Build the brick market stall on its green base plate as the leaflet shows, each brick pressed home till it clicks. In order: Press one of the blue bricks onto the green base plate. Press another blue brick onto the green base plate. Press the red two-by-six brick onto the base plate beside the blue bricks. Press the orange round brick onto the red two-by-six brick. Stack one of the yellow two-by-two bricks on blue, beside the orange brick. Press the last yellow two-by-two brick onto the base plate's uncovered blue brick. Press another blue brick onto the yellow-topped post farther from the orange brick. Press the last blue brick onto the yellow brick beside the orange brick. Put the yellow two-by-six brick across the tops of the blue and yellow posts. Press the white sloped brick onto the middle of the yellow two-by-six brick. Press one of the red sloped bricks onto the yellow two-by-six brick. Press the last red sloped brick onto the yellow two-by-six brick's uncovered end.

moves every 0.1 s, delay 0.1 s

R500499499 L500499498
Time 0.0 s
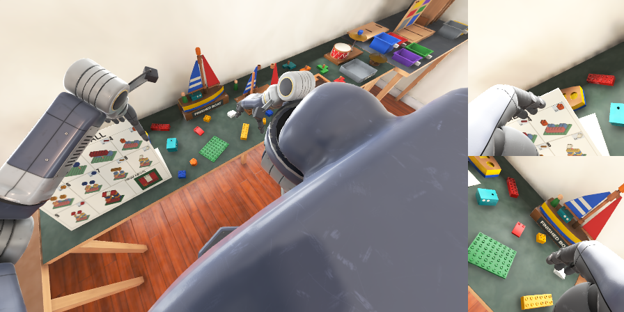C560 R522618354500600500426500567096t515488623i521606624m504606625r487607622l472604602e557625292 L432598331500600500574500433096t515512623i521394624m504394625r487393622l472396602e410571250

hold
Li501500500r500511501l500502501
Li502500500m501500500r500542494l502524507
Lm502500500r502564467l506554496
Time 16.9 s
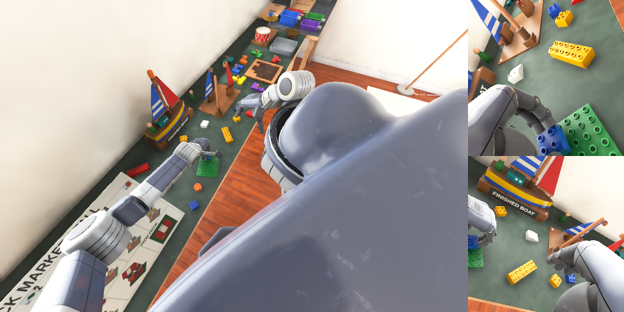C560 R522618354500600500426500567096t515488623i521606624m504606625r487607622l472604602e557625292 L474670348500600503494503400025t515473624i524433625m505432625r490457556l478459551e436600253

L500504498
L500502498
hold
hold
L500505498
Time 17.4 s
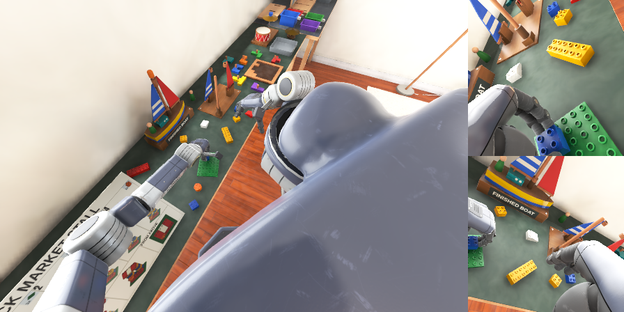C560 R522618354500600500426500567096t515488623i521606624m504606625r487607622l472604602e557625292 L474672348500600503494503400025t515472624i522432625m505433625r490457556l478459551e436600253

L500509498
L500512498t503462482m501518492
L500513498
L500512497499500500500t505460482i500520493
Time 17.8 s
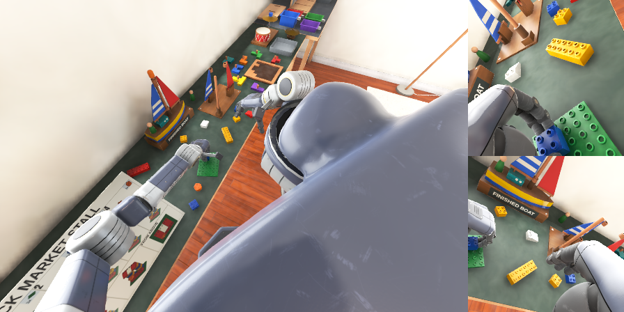C560 R522618354500600500426500567096t515488623i521606624m504606625r487607622l472604602e557625293 L474673349501600504494504400025t515473624i521433625m506433624r490457556l478459551e437601254

L500512497
hold
hold
L501506497
L501500497t502469488i498515495m498513495
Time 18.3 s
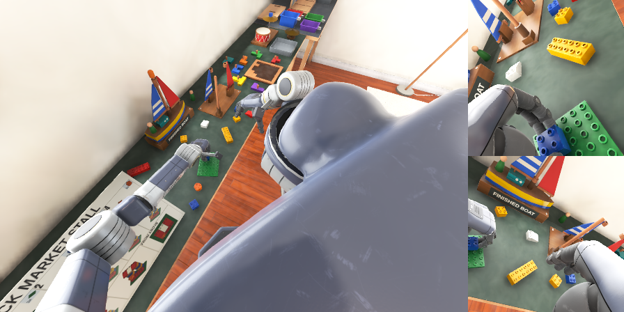C560 R522618354500600500426500567096t515488623i521606624m504606625r487607622l472604602e557625293 L474673350501600504494504400025t516474624i524434625m507434624r490457556l478459551e438600255

L501500497t500489498i499505499m499505499
L501500497t500501500i500499500m500500499
Lt500502500i500498500m501498500
Lt500503500i500497500m501497500
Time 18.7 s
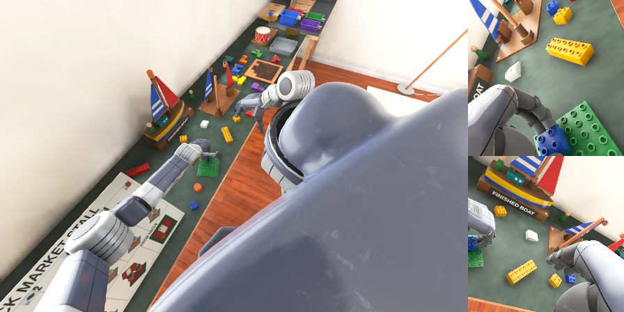C560 R522618354500600500426500567096t515488623i521606624m504606625r487607622l472604602e557625292 L474672348501600502494503400027t516475624i524432625m507433625r490457556l478459551e437600253

Lt500504500i500496500m500497500
Lt500508500i500493500m500492500r500502504l500500503
Lt499505500i500495500m499494500l500501503
L500499499m499497500r500502507l501502506
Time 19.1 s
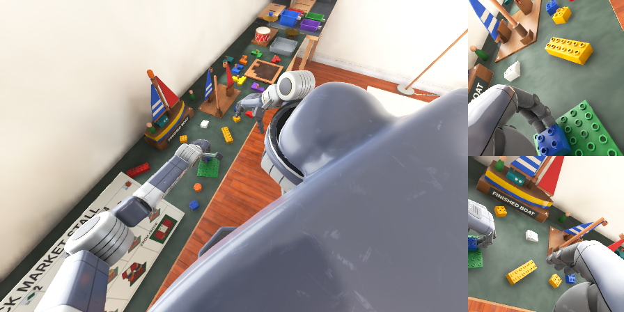C560 R522618354500600500426500567096t515488623i521606624m504606625r487607622l472604602e557625292 L474673348501600502494503400037t516479624i524428625m507428624r490457556l478459551e437601253

Lt499500500m499500500r500500504l500501503
R498500498 L500497499r500500504l500500503
R487504498e488504498 L500490499m500500501r500500502l500500502
R475509497e480506495 L499480499r500500502
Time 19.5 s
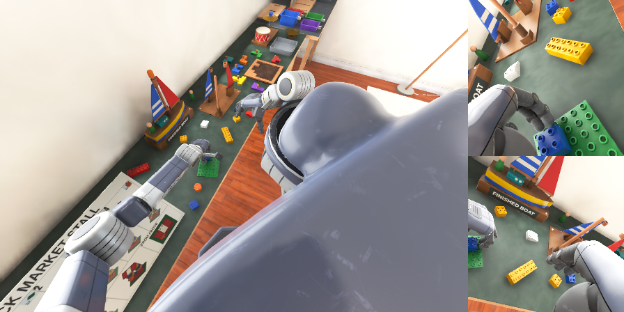C560 R521618354500600500426500567096t515488623i521606624m504606625r487607622l472604602e557625292 L474673348501600503494503400043t515482624i524425625m506425625r490459563l478460557e437601253

R467515497 L494470500r500500502
R464518498 L488463501500499500500l501500501e484488501
R467518497 L480460500500495499500r500501501e481487499
R474515496 L471459500500489498500e480488496
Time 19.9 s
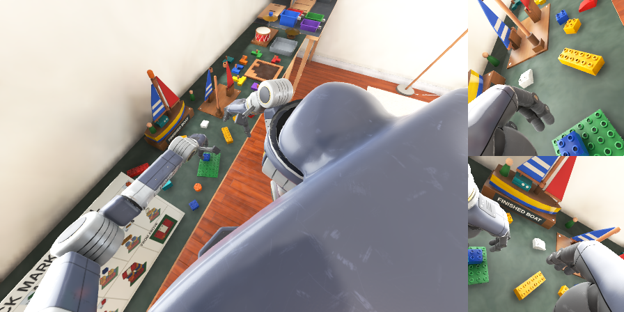C560 R510623353500600500426500567096t515488623i521606624m504606625r487607622l472604602e549628288 L472663349501600503494503400043t515482624i524425625m506424625r490459565l478460558e432597253

R486508496 L464461498500485497500l500500501e480491494
L460465495500482497500e481493491
L458468491500479497500e483494490
L458469488501477497500e484496489
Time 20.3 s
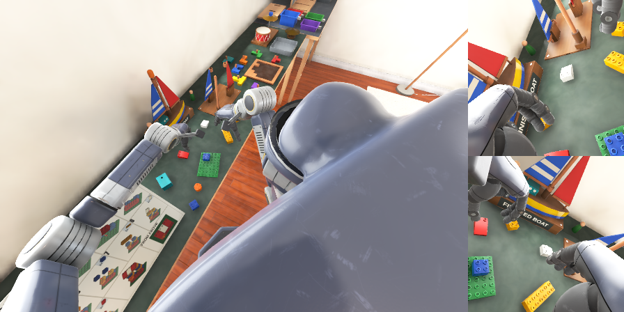C560 R501629352500600500426500567096t515488623i521606624m504606625r487607622l472604602e546629285 L457644348504600504516503401043t515482624i524425625m506425625r490460566l479460559e423593249

L458472485501476497500e485497488
L457474483501475497500e486498487
L457475480502475497500e486499486
R500500499 L457477477502476497500e487500485
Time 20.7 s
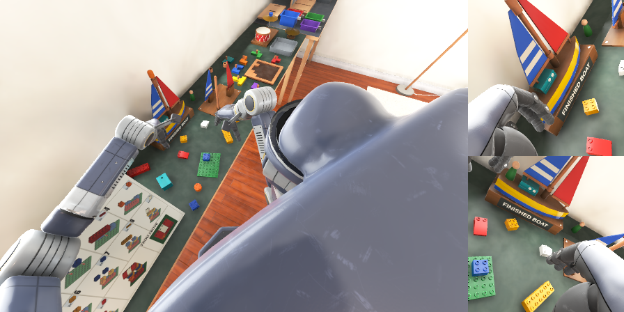C560 R501629352500600500426500567096t515488623i521606624m504606625r487607622l472604602e545629285 L438631342507599507550503414043t515482624i524425625m506425625r490460566l478460560e416592243

L458479474502477498500e488500484
L459481472502478498500e488500483
L459483471502481498500e488501481
L460485469501484499500e488501478
